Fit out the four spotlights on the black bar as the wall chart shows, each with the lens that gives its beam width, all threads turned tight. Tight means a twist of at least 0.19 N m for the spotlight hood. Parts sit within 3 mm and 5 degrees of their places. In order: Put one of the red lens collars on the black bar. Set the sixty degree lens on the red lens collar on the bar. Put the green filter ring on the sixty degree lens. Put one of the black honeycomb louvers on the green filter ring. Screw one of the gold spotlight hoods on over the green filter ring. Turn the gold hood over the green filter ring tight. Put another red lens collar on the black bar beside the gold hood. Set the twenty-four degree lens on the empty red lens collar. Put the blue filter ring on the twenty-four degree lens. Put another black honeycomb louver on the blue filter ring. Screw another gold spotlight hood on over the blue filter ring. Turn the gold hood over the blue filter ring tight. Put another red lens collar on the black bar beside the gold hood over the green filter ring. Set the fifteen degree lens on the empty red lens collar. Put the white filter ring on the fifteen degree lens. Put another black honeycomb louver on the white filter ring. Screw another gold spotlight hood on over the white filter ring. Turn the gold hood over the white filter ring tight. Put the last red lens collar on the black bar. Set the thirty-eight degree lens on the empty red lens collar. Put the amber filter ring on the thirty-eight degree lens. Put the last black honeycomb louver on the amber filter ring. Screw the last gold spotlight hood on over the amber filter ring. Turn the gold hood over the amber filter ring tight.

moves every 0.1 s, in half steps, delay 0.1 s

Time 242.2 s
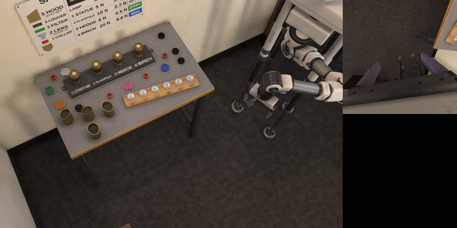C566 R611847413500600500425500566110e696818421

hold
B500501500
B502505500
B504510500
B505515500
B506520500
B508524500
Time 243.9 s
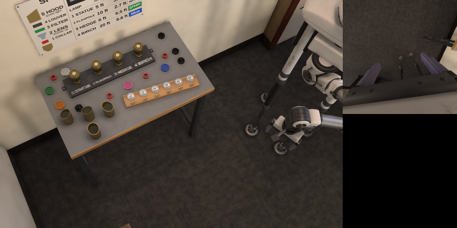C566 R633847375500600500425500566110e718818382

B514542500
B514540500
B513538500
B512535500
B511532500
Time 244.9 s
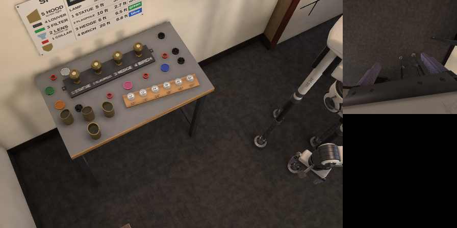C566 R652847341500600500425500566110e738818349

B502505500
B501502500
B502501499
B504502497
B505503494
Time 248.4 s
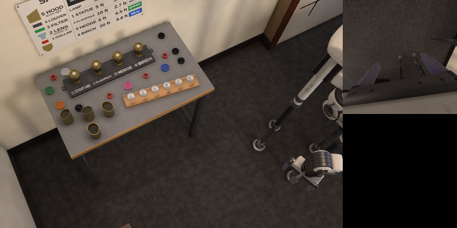C566 R644847335500600500429500570110e729818338

B523490500
B532486501
B540483501
B546480501
B552478500
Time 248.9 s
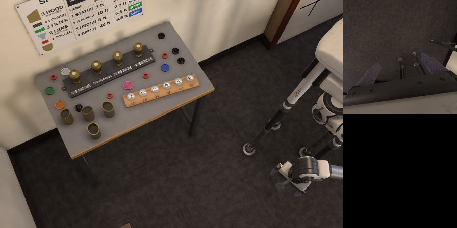C566 R628847328499600500429500570110e716818332

B556476501
B560475501
B562474501
B564473501
B564473501
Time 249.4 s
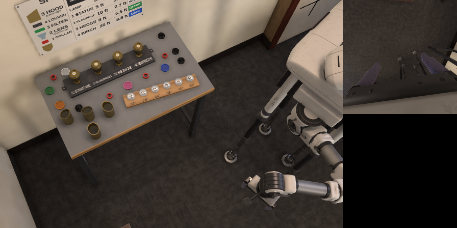C566 R596847315500600500429500570110e685818320

B562474501
B559475501
B555476501
B550479501
B543482500
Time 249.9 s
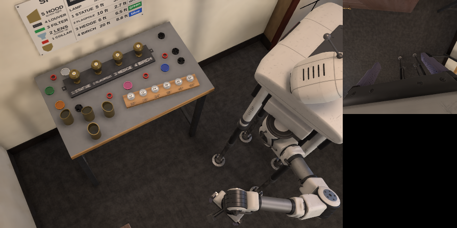C566 R564847301500600500428500570110e653818306

B536485500
B529487500
B521491501
B512495500
hold
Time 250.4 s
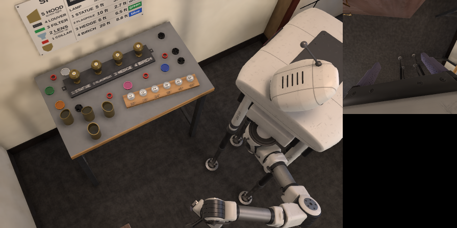C566 R548848294500600500428500570110e634818298

B502501495
B505504489
B510506482
B513507476
B516509470
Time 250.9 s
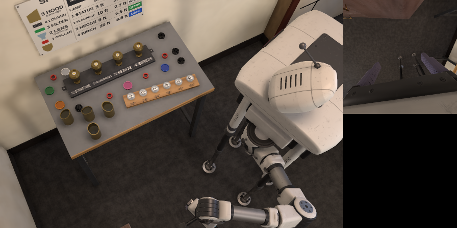C566 R542847295499600500431500572110e629818296

B520511464
B523513458
B526514452
B528515446
B531516442
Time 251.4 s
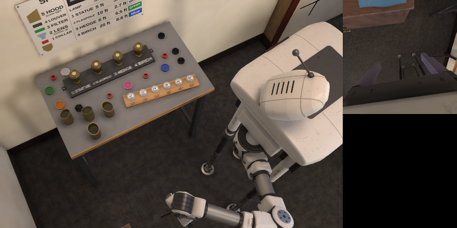C566 R520847300499600500443500582110e608818288

B533518438
B535519433
B537520429
B540521426
B541521424
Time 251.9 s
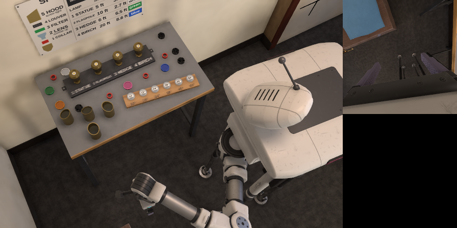C566 R487847317499600500465500594110e570818283

B542522421
B543522420
B544523418
B545523417
B545523417
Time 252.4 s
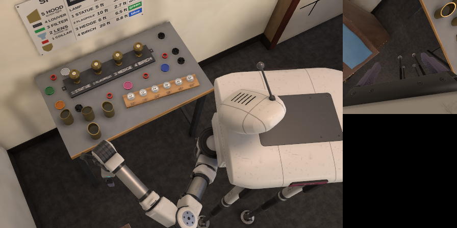C566 R454847346499600500495500600110e524818289

B544522418
B544522418
B543522419
B542522421
B541522424
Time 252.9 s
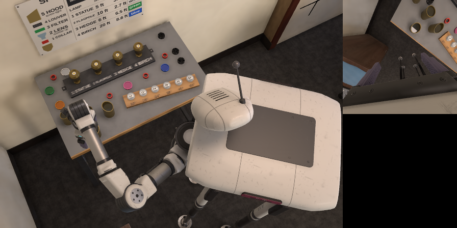C566 R432847381499600500522500597110e480818310

B539521427
B537520430
B535518434
B533517438
B531517442
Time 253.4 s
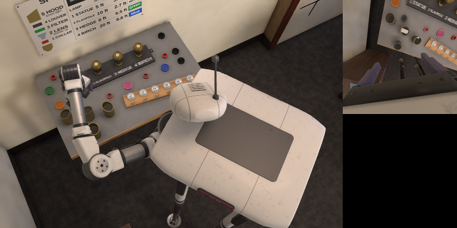C566 R421847423500600500550500587110e448818338

B528516447
B525514452
B522512458
B519511464
B515509471
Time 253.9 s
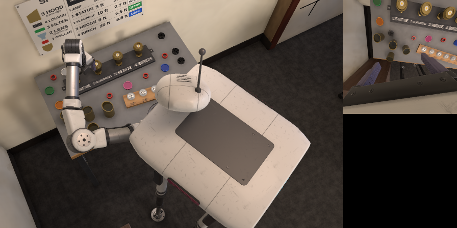C566 R420847450500600500565500576110e431818363

B512507477
B509505483
B506503489
hold
hold
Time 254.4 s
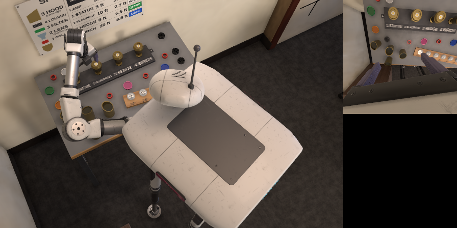C566 R421848460500600500570500572110e425818374

hold
R503504501500502500460
R508514503499504498460
R516544507499506498460
R521578509500510500460
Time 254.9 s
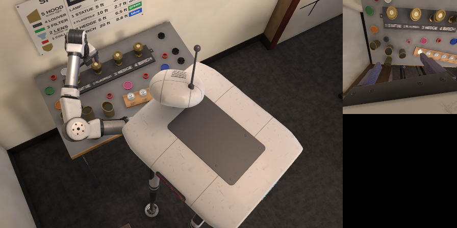C566 R423850460500600500571500570098e425818375

R526606511500512500460
R529620512500514500472
R531624511500514500500
R531622511500514500500e486554508
R531622513500514500500e487554510
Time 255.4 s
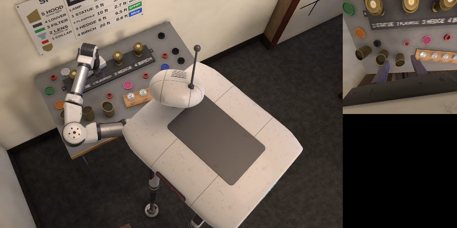C566 R430880463500600500579500561050e420832375

R531622513502514499500e489556509
R529618512502514499500e490558513
R525610509500512500500
R521592509500510500500
R516572507501508502500
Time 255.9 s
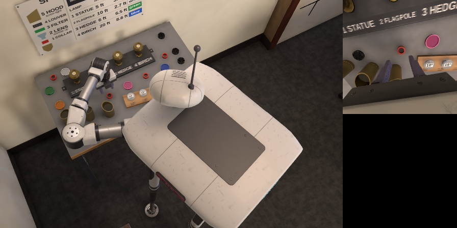C566 R437912467500600499586500551048e417847379

R510548502
R504528500
R500512500
R498504501
hold
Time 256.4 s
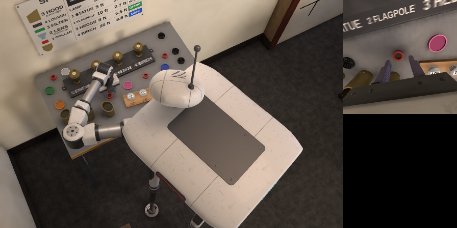C566 R439921467499600500587501549048e416853381

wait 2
R498508501
R494520502
R494528502
R496530502
R496522502
